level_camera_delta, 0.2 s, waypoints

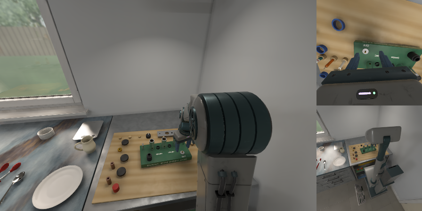R 136 524 470, -2 100 5, -92 0 -38, 60. Base. Camera 1538, 0 48 88, 100 0 0

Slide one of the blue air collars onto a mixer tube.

R562517481498498499500 B500500500
